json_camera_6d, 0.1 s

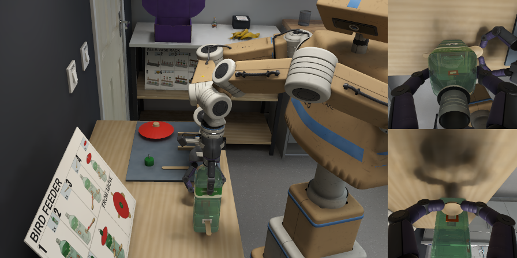R 31 198 1202, -1 100 0, 100 1 5, 24, tips 0 -20 130, 0 20 131. L 40 139 1071, -4 86 50, -3 -51 86, 67, tips 0 43 146, 0 -40 147. Base. Camera 812, 3 -87 -50
{"right": {"position": [0.031, 0.198, 1.202], "rotation": [-0.046, -0.002, 0.999, 0.999, 0.013, 0.046], "gripper": 0.024, "thumb": [0.000, -0.020, 0.130], "index": [0.000, 0.020, 0.131]}, "left": {"position": [0.040, 0.139, 1.071], "rotation": [-0.999, -0.016, -0.043, -0.029, -0.505, 0.863], "gripper": 0.067, "thumb": [0.000, 0.043, 0.146], "index": [0.000, -0.040, 0.147]}, "base": [0.000, 0.000, 0.000]}

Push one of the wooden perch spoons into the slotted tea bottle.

{"right": {"position": [0.031, 0.199, 1.202], "rotation": [-0.046, -0.002, 0.999, 0.999, 0.012, 0.046], "gripper": 0.024, "thumb": [0.000, -0.021, 0.130], "index": [0.000, 0.020, 0.131]}, "left": {"position": [0.040, 0.140, 1.072], "rotation": [-0.999, -0.015, -0.043, -0.029, -0.505, 0.863], "gripper": 0.052, "thumb": [0.000, 0.038, 0.145], "index": [0.000, -0.031, 0.146]}, "base": [0.000, 0.000, 0.000]}
